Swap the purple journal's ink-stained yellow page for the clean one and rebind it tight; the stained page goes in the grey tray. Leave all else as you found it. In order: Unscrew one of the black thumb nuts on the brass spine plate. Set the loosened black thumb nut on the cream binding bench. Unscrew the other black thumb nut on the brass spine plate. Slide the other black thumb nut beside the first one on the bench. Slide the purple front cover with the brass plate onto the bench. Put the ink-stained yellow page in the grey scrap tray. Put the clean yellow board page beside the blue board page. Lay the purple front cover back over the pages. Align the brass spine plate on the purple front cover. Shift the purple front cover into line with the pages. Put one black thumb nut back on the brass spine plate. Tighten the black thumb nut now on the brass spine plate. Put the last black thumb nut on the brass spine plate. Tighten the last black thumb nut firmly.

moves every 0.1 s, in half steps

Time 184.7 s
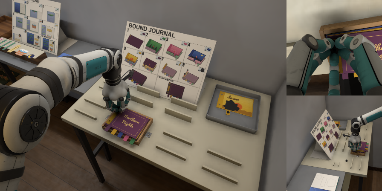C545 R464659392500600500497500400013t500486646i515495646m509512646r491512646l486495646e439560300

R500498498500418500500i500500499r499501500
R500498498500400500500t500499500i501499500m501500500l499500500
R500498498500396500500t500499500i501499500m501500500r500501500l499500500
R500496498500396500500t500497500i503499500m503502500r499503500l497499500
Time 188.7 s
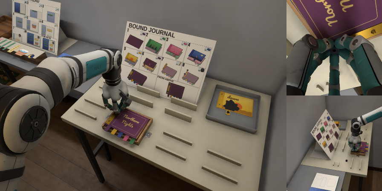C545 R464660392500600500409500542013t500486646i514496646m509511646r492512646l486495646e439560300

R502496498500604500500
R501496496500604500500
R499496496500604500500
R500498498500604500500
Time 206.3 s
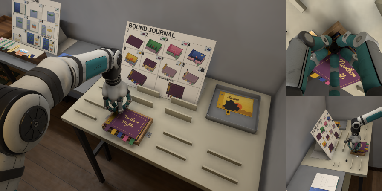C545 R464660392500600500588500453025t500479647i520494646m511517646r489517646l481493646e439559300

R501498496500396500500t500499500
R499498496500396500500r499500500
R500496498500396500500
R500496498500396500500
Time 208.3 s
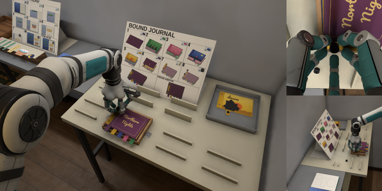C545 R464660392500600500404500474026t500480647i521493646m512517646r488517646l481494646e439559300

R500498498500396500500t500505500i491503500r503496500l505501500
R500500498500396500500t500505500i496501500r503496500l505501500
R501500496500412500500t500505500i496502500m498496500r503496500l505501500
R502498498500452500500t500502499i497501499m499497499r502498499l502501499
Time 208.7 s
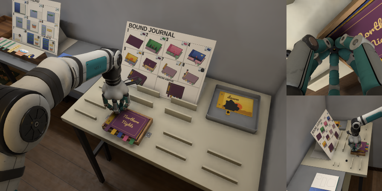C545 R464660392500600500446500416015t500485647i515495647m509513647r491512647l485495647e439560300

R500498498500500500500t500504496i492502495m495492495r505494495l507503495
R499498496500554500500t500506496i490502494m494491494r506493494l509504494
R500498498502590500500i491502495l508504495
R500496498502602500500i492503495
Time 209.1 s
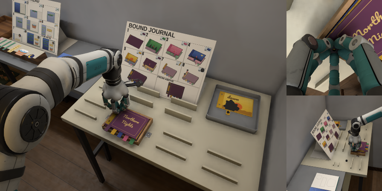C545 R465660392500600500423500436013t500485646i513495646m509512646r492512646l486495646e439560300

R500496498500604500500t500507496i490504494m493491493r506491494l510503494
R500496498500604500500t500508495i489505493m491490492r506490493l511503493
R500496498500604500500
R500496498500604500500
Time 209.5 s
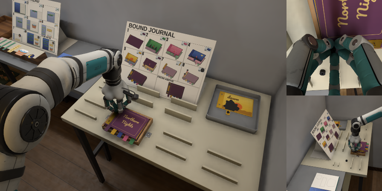C545 R464660392500600500400500508013t500486646i513495646m509512646r492512645l487495645e439560300

R500496498500604500500
R500496498502604498500
R500496498502604498500
R500496498500604500500
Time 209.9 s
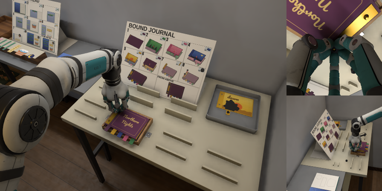C545 R464660392501600500435501576013t500486646i513495646m508512646r492511645l487495645e439559300

R502496498500604500500
R502496498500604500500
R500496498502604500500
R500496498502604500500
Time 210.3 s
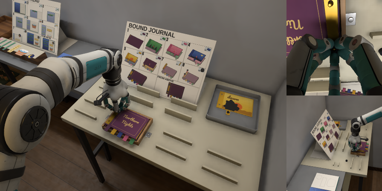C545 R464660392500600500507500600012t500485646i513495646m508512646r492512645l487495645e439560300

R500496498500604500500
R500496498500604500500r505490494
R500496498502604500500
R500496498502604500500t500506497i493505496m494494495r501493497l506501497
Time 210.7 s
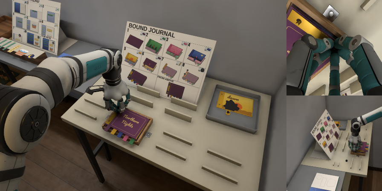C545 R464660392500600500575500566013t500485646i513494646m509511646r493512645l486496645e439560300

R502496498500606500500l507501497
R502496498500606500500i494506496l507500497
R499496496500604500500r501492496l508500496
R499496496500604500500
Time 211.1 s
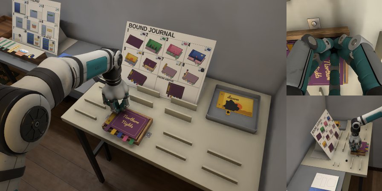C545 R464660392500600500600500494013t500485646i512494646m509511645r492513646l485496646e439560300

R499496496500604498500i494507496m493495496r501491496l509498496
R500498498500604498500
R500498498502604500500i494509495m492496496r501490495l510497495
R499498496502606500500m491497496r502491496
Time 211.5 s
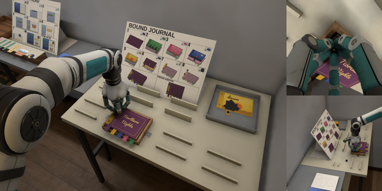C545 R465660392500600500567500426013t500486645i513495646m510510645r491512646l485495646e439560300

R499496496500606500500m490496495r503491495
R499496496500604500500t500505498i494505496m491496496l508501496
R500496498500584500500i494503497l508503496
R500496498500544500500i495504497m491497496l509502495
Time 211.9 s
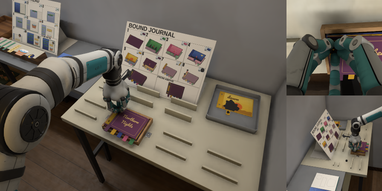C545 R465660392500600500501500400012t500486646i512496645m507511645r493513646l485495646e439560300

Rt500505497i494505497m493496496r500488495l511500495
Rt500506496i493506495m492495495r500486494l513499493
Rt500507496i491506495m491494495r501485493l514500493
R498496498502502500500t500504498i495503497m495497497r501492496l508500496
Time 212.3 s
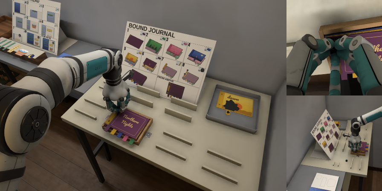C545 R465660392500600500496500400012t500486646i512496645m507511645r493513646l485495646e439560300

Rt500501500i499500500m499500500r500499500l501500500
R500496498500482500500t500499500i501500500m500501500r500501500l499500500
R500496498500442500500i501500500m500501500r499500500
R500496498500410500500t500499500i501500500m500501500r499500500l499499500
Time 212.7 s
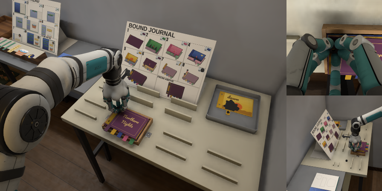C545 R465660392500600500524500403016t500485646i514496646m508513646r492515646l483495647e439559300

R499496496500398500500t500499500i501499500m501501500r499501500
R499498496500396500500t500495500i504498500m503503499r497504499l496499500
R500498498500396500500t500493500i506498500m504504500r496503500l496498500
R500498498500396500500t500495501
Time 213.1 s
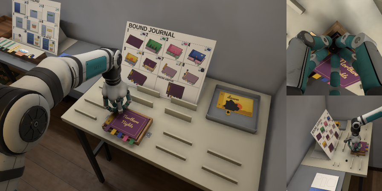C545 R464659392500600500585500448025t500479646i518494646m511516646r489518646l480494647e439559300

R499498496500396500500i504499501l499499500
R499498496500396500500r498500500
R500498498500396500500r499500500
R500498498500396500500
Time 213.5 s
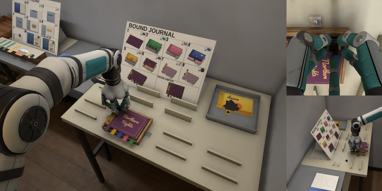C545 R464660392500600500597500523027t500478647i520493646m512517646r487518646l479493647e439559300

R502498498500396500500
R501496496500396500500
R499496496500396500500
R500498498498396500500
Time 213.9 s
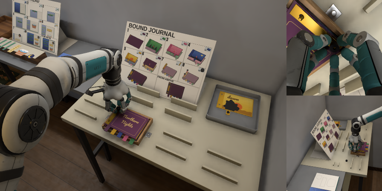C545 R465659392500600500553500585027t500478647i520493646m512517646r487518646l479493647e439559300

R500498498498396500500
R500498498500396500500
R500496498500396500500
R499496496500398500500
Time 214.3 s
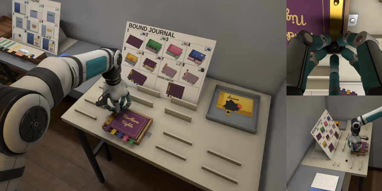C545 R465659392500600500478501598027t500478647i520493646m512517646r487518646l479493647e439560300

R499498496500398500500
R500498498500396500500
R500498498500396500500
R500498498500396500500
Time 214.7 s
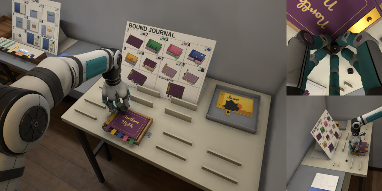C545 R465660392500600500416500554027t500478647i520493646m512517646r487518646l479493647e439559300

R499496496500396500500
R499498496500396500500
R500498498500396500500t500503499i498500500m500499500r501499500l502501500
R500498498500396500500t500506499i496501500m498497500r503496500l505502500
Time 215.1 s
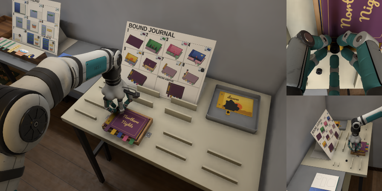C545 R465660392500600500402500479026t500479647i520493647m512517646r488517646l480494647e439559300

R500496498500396500500t500506500i495501500r505493500
R499498496500396500500t500504500i495502500m498497500r502496500l505502500
R499498496500396500500t500505500i495502500m498497500r503496500l505502500
R500498498500420500500i496502500m498497501r501500500l505501500
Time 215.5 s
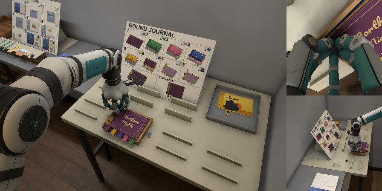C545 R464660392500600500443500418016t500485647i514495647m510513646r490513647l485495647e439559300

R502498498500460500500t500501500m497497501
R501500496500512500500t500502498i496501498m498497498r504496497l504502497
R499500496500562500500t500506496i492502495m496493494r507491494l509504494
R500498498500594500500t500510494i488504492m493489491r510487491l514505491
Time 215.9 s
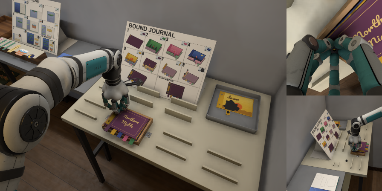C545 R464660392500600499428500431013t500487646i513494647m510511646r492513647l486497647e439560300

R500498498502604500500i487505492m492490492r509486491l515504491
R500496498502604500500t500507496i490507493m491494494r505488493l513501493
R499496496500604500500t500505498i492508495m490497496r501489495l511497495
R499496496500604500500t500506498i492510495m489498496r500487495l512496495
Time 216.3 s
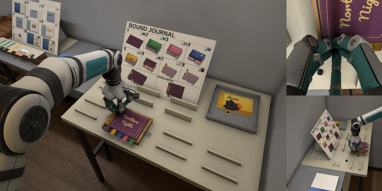C545 R465660392500600500400500502013t500487646i511493646m512508645r495514646l486499646e439560300

R500496498500604500500i494510496m488499497r498486495l512495495
R500496500500606500500t500507496i494510495m488500496r498485494l514495493
R500498498500606500500t500509495i492512493m489496495r498484493l516495492
R500498498502604500500t500510494i491514492m489495494r499482492l517496491
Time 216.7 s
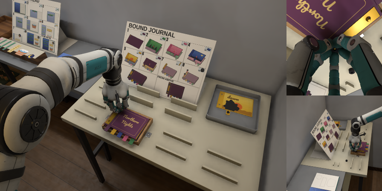C545 R465660392500600500430500571012t500487646i511492646m511510646r491512646l488495646e439560300

R498498498500604500500i491515492m487494493r503486493l516496492
R498500498500606500500l513501493
R500502498500606500500t501507496i493511495m489497495l511501495
R500508498500606500500t500504498i493502496m499495497r507496496l507504496
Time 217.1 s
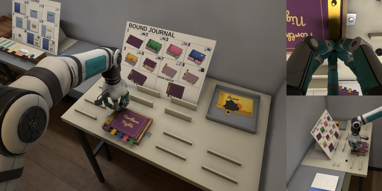C545 R464658392500600500501500600006t500490645i511498645m504510644r491507645l490495645e439559300

R502508498500606500500t500504498i491501496m499494497r508495496l509504495
R499508496500604500500t500505497i490502494m497493496r508494494l510504494
R499508496500604500500t500506497i490503494m496493496r507492494l511504494
R500510498500604500500
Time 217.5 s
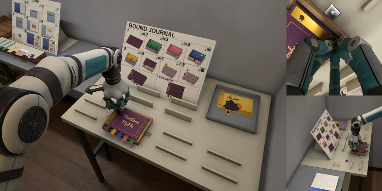C545 R465658392500600500571500571005t500490645i510495645m508508644r495509645l489499645e439559300

R500510498500604500500m494494495
R499510496500604500500l512501493
R499510496500606500500
R500510498500606500500
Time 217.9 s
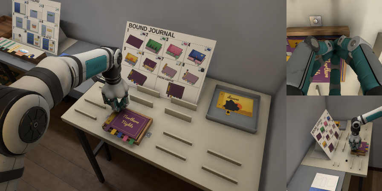C545 R465658392500600500600500500004t500490645i510495645m508507644r496509645l488500645e439560300

R500510498500604500500
R500508498502604500500t500505497
R500508498502606498500
R500508498500606500500m494495496
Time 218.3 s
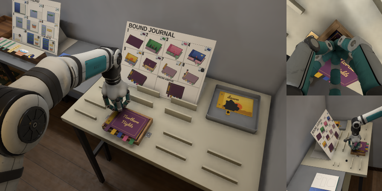C545 R465658392500600500571500430004t500491644i510496645m508507643r496510645l488501645e439559300

R500508498500604500500
R500508498500604500500
R500508498500604500500
R500508498500578500500
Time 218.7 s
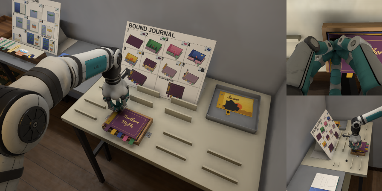C545 R464658392500600500504500400005t500490644i510495645m509507644r497511645l489501645e439559300

R500508498500536500500
Ri490505494
hold
Rl512500494
R502508498500500500500t500503498i492504495m494496496r502492495l509499495
R502506498500502500500t500496500i500501498m498502499r497499498l501497498
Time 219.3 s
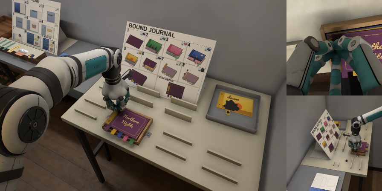C545 R464658392500600500495500400005t500490644i510495645m509508644r497511645l488502645e439559300

Rt500490502i508499501m503508502r492505501l493494501
R500502498t500489502i511498502m504510503r491507502l491494502
R500496498500492500500l490493503
R500490498500484500500t500496501
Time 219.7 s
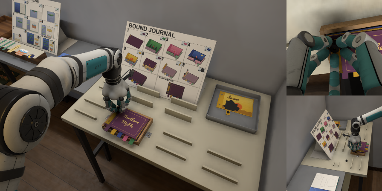C545 R464659392500600500496500400024t500480646i519494646m512516646r489516646l481495646e439560300

R496484501500468500500l498498501
R491480506500450500500
R481480518500428500500l501500500
R470484532500410500500
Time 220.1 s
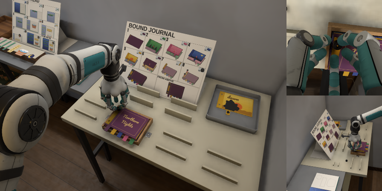C545 R463655394500600499532499405027t500478647i521494646m512518647r488518646l479493647e438560301

R460490547500404500500
R456498554502402500500
R457502551502412500500
R462504544500428500500
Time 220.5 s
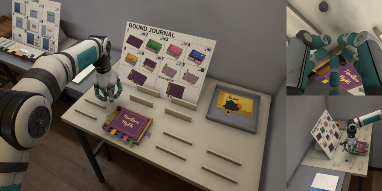C545 R454655405501600500586499449027t500478647i521494646m512518647r487518646l479493647e435569307

R472504532500448502500
R482504520500466502500
R490500510500482500500
hold
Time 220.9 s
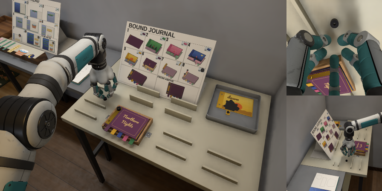C545 R449656411500600499597500475027t500478647i521494646m512518647r487518646l479493647e433577312

hold
hold
R498498498502490500500
R496500501502478500500
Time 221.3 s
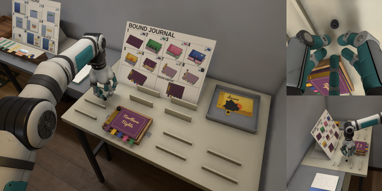C545 R449656411501600500598499478027t500478647i521494646m512518647r487518646l479493647e433577312

R494500503500460500500
R493504505500440502500
R489508508500420502500
R490512510500406500500
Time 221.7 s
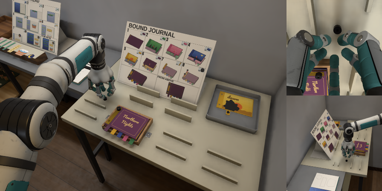C545 R447658413500600500598500521027t500478647i521494646m512518647r487518646l479493647e432581313

R490514510502398500500
R491516506502394500500
R494518503502394500500
R494522503500398500500
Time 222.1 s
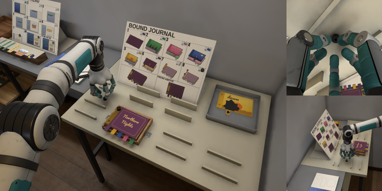C545 R445662415500600501555499584028t500478647i521494646m512518647r487518646l479493647e432585314

R496520501500410500500
R498516498502426500500
R499514496502450500500
R500512498500470500500
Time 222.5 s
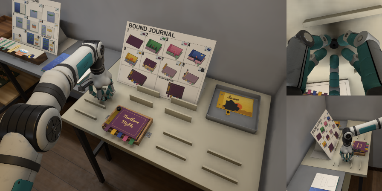C545 R445666416500600501502499600028t500478647i521494646m512518647r487518646l479493647e432587315

R499514496500486500500
R499514496t500502500i499500500m499499500l502501500
R499508496t500506500i496501500m497496500r502497500l505502500
Ri492502500r504494500l505502500
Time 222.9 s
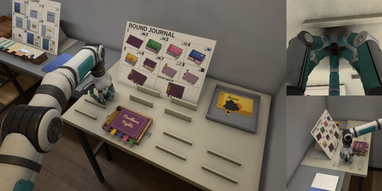C545 R445669416500600501496499600025t500480647i520494646m512517647r488517646l481494647e432589316

Rt500506500i495501500m497495500r502496500l505502500
Rt500505500i495501500m497495500r503496500l506502500
Rt500502500m498497500l503501500
Rt500503498i495502498m497496497r503496498l505502497
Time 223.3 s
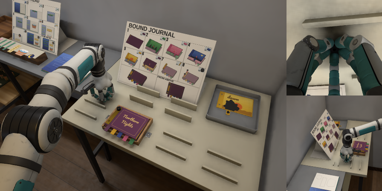C545 R445669416500600501496499600015t500485648i515495647m509513648r491513647l485495648e432589316

Rt500507495i491503494m494492493r505493494l509503493
Rr505493495l509503494
Rt500506497i493502496m495493495
Rl507503496
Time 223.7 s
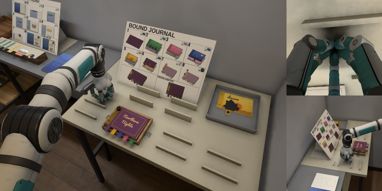C545 R445669416500600501496499600013t500486646i513496646m509512646r491512646l486495646e432589316

Rt500505497
hold
hold
hold
